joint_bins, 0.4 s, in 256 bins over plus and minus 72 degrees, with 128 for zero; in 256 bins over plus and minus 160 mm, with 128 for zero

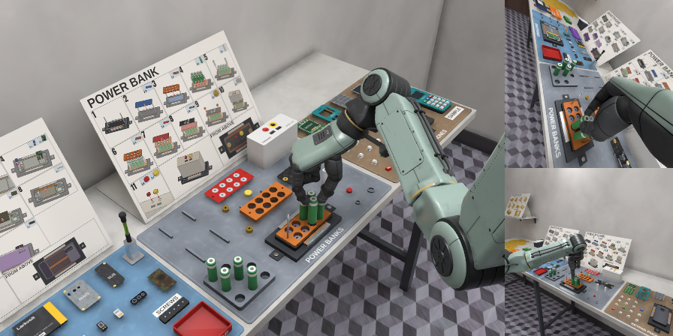R joints 27 8 98 37 -98 -73, 519 -81 922, 0 0 -100, 58 81 0, 4, tips 20 40 148, 22 72 150, 8 54 76, -13 51 67. Torso joints 780. Base. Camera -53 497 1665, 62 -46 -64, -62 -79 -3

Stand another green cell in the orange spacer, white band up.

128 128 125 128 131 126 0 128 128 128 128 128 128 128 128 128 128 128 128 128 128 128 128
